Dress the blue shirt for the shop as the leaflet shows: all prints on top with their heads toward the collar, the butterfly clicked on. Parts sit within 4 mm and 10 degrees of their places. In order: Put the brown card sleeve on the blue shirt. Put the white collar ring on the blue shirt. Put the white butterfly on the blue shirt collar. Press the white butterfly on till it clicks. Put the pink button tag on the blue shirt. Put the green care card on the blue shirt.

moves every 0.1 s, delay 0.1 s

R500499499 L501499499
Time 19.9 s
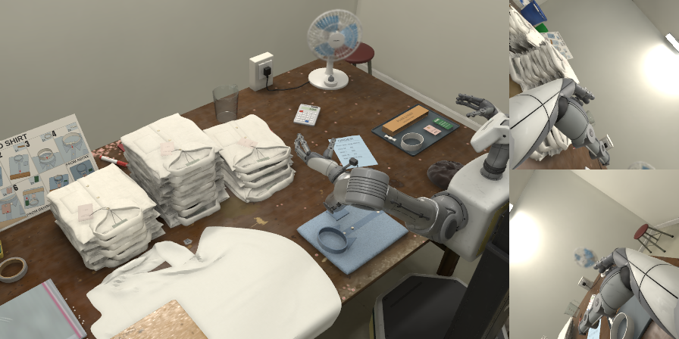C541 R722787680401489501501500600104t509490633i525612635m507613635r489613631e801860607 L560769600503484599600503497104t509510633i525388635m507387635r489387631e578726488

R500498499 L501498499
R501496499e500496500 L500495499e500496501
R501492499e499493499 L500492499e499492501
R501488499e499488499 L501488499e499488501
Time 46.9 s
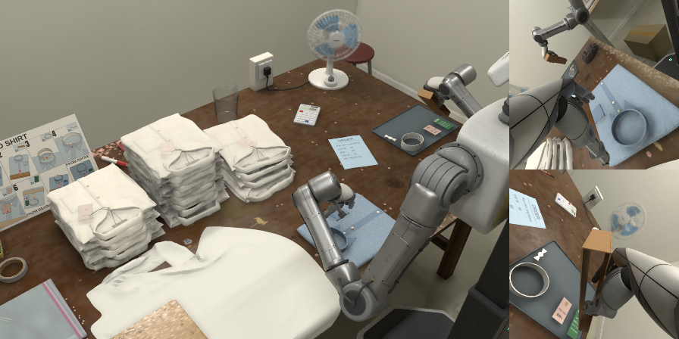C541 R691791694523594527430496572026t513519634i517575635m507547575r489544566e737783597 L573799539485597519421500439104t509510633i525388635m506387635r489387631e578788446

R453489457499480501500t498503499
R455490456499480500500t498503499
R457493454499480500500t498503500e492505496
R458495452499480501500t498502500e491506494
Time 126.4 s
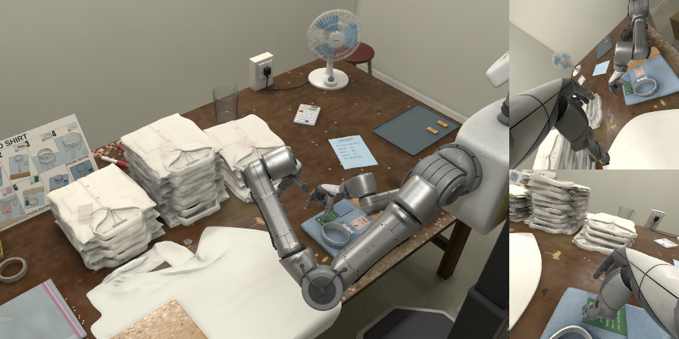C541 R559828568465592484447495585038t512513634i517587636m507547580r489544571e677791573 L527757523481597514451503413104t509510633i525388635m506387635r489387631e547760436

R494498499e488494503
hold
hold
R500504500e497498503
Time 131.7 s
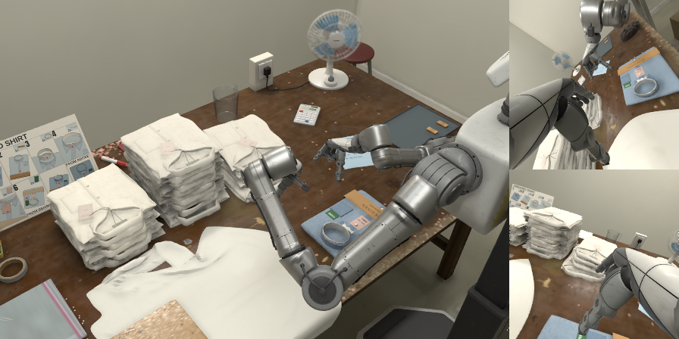C541 R567783577467594488446491584072t509490633i516607636m507547580r489544571e669780592 L528757523481597514451503413104t509510633i525388635m506387635r489387631e547760436

done
